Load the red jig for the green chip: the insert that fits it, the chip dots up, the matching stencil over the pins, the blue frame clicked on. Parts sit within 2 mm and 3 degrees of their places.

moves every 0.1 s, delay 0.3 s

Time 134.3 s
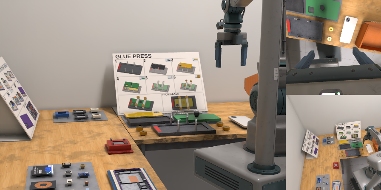C511 R583553682499600500588500548110e601473599

hold
R500498500
R500494500e500494500
R500488500e500487500
R500483500e500481500
R500478500e500479500
R500473500e500478499
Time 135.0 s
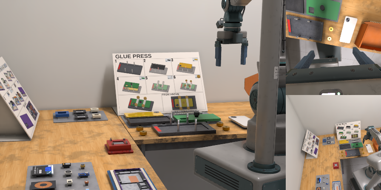C511 R583551683500600500588500548110e601472599

R500474500e500478499
R500477500e500478500
R500478500e500478500
R500478500e500478500
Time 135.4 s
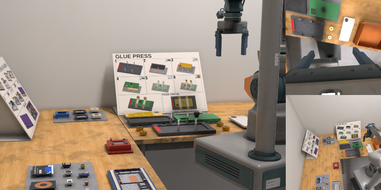C511 R583539682500600500588500548110e601461599

R500478500e500478500
R500478500e500478500
R500479500e500478500
R500479500e500478500
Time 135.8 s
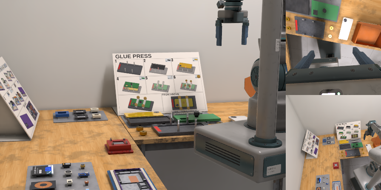C511 R583531682500600500588500548110e601454599

R500478500e500478500
R500478500e500478500
R500479500e500478500
R500479500e500479500
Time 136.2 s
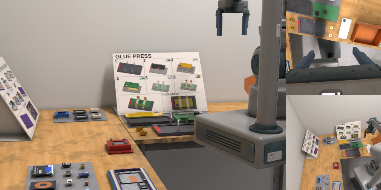C511 R583520682500600500588500548110e601442598

R500480500e500479500
R500482500e500479501
R500487500e500481502
R500493500e500488501
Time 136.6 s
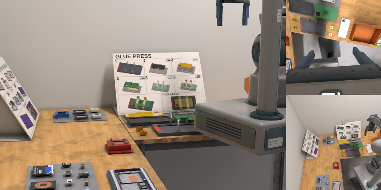C511 R583512682500600500588500548110e601435598

hold
hold
hold
hold
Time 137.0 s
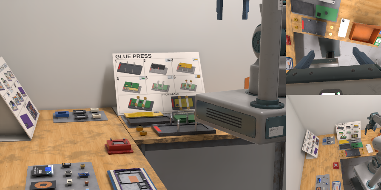C511 R583508682500600500588500548110e601428599

hold
B502500499
B510500497
R500500501 B521500493
B532500489
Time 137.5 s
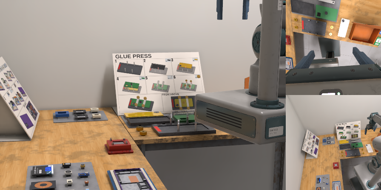C511 R583508682499600500588500548110e601428599

B541499485
B550499482
B557499480
B563499480
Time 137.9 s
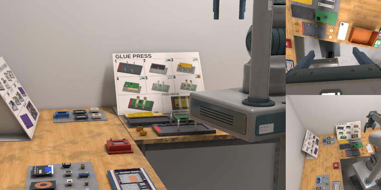C511 R580508694499600501589500545110e595428610

R500500501 B566499478
B568498477
B568498476
B567498478
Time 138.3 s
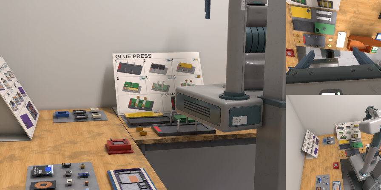C511 R576508716500600500591500541110e588428628

B563499481
B557499482
B550499483
B542499486
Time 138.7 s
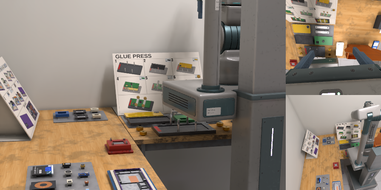C511 R572508747500600500594500533110e576428661

B533499490
B523500494
B512500497
hold
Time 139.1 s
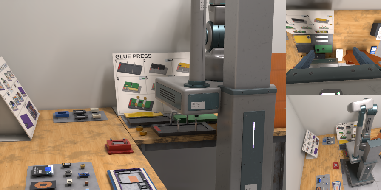C511 R571508764500600500596500529110e572428676

hold
hold
hold
hold
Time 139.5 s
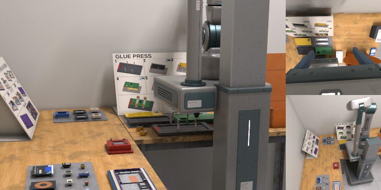C511 R570507767500600500596500529110e570428682

hold
R485503498500494500500
R469508497500488500500
R456512495500486500500
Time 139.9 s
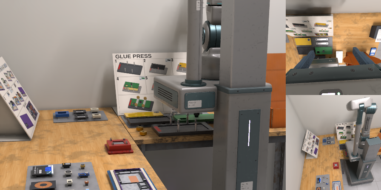C511 R571508767500600500596500529110e571428682

R450515494500486500500
R448518493500486500500
R447520493500485500500
R448521491500485500500
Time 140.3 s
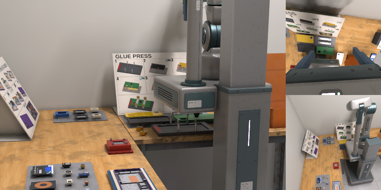C511 R554512765500600500589500546110e569428683

R449522490500486501500
R450524489500486501500
R451525488500486500500
R451526487500486500500
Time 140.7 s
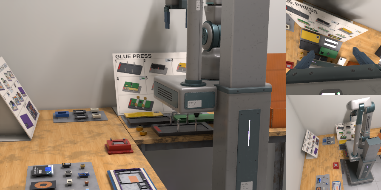C511 R534520762500600500578500562110e567428686

R453526486500486501500
R454527485500486501500
R454528485500486500500
R454529484500485500500
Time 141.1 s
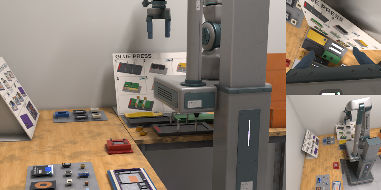C511 R511532756500600500562500579110e558430696

R455529484500485501500
R456529483500486501500
R456531483500486500500
R456532483500486500500
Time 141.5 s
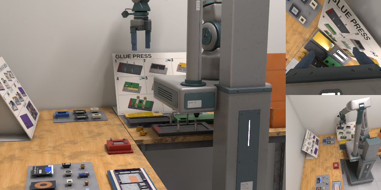C511 R494543749500600500546500589110e551433704

R457533483500486501500
R459533482500486501500
R459533482500486501500
R460535483500486500500
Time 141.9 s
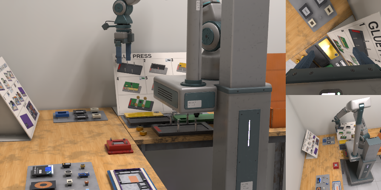C511 R473558741500600500524500597110e533442714

R461536483501486500500
R462537483501486501500
R464537484500485501500
R470535487500485500500
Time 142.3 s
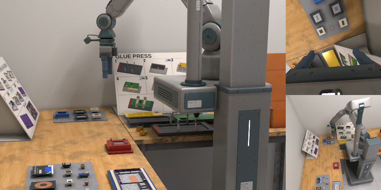C511 R455573733501600500503500600110e517454718

R477529490500487500500
R488516494500492501500
hold
hold
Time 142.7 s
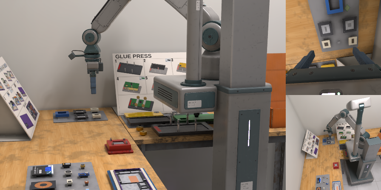C511 R443587728501600500484500599110e506465720

R500499500
R501502499500500500460
R509513492500500500460
R516526486500500500460
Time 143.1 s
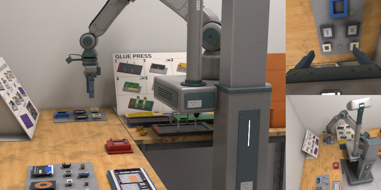C511 R441589727500600500479500598110e503468720

R517535485500500500475
R513536488
R507523493
R503508497
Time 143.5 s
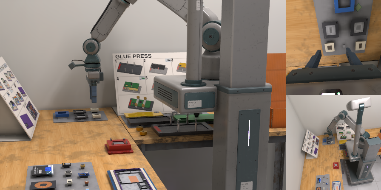C511 R445597723500600500479500598070e502469719

R501500500
hold
hold
hold
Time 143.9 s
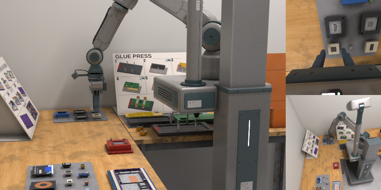C511 R448605720500600500479500598045e498474718

R500505500
R500510500
R501511500
R501509501
R501507500
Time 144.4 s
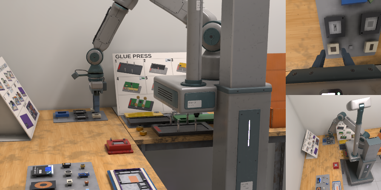C511 R448606721500600500479500598045e497475718

R500504500
hold
hold
R500500500500500500485
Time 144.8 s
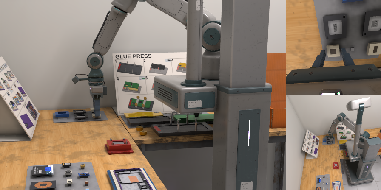C511 R448610721500600500479500598045e496477718

hold
hold
hold
R500500500500500500493
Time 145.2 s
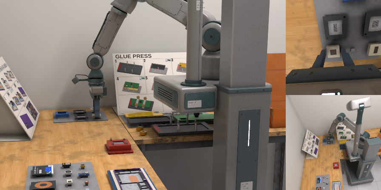C511 R448610721500600500479500598035e496477718

hold
R500500500500500500504
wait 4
R500492500
R501484498
R504479489
R507479477
R509480462
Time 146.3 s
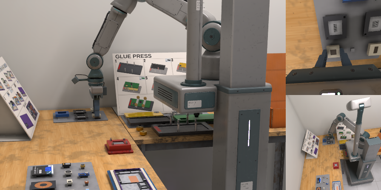C511 R448608721500600500479500598035e497475718

R512482451
R514488446
R514493445
R515496445
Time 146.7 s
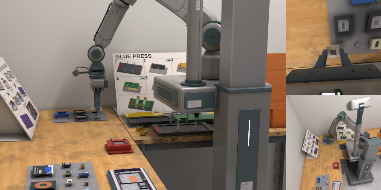C511 R451600711499600500479500598035e499468712

R515498445
R515499445
R514499445
R514499444
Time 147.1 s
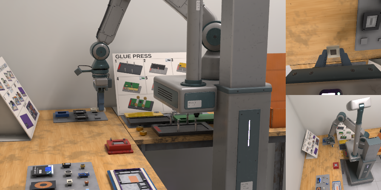C511 R458597685500600500479500598035e499460692

R515500444
R515500445
R515500445
R514501444
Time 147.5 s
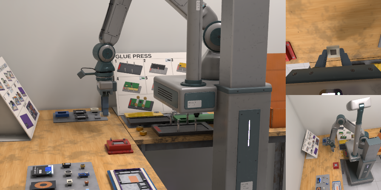C511 R464596661500600500479500598035e499458674

R514502444
R514503445
R514505447
R512507455
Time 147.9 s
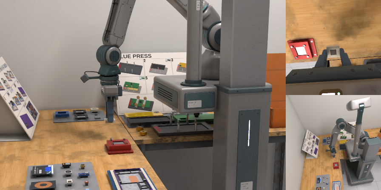C511 R471597637500600500479500598035e502459657

R509507465
R505505480
R503502492
R501501498
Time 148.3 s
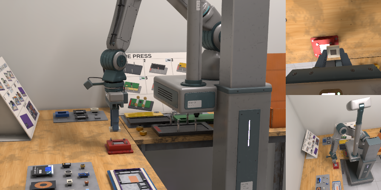C511 R477599616500600500479500598035e505463643

hold
hold
hold
R502500501
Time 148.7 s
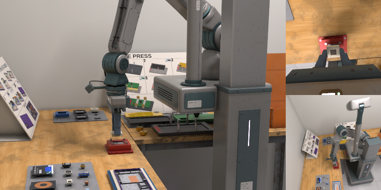C511 R478600613500600500479500598035e505463642

R504503501
R504510501
R503517500
R502515500
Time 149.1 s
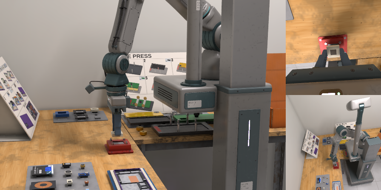C511 R478601613500600500479500598035e505463642

R501508500
R500503500
R500502500
R500502500
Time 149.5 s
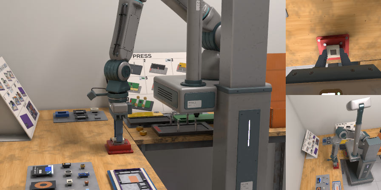C511 R479606613500600500479500598035e503467639

R500502500
R500503500
R500504500
hold
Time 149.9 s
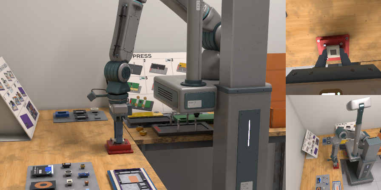C511 R479607613500600500479500598035e503468639

hold
R500500500
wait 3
R500500500500500500510
hold
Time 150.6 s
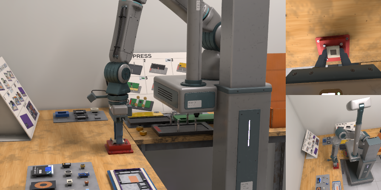C511 R479608613500600500479500598035e502468638

hold
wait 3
R501491500
R500483502500501501500
R494480512500507501500
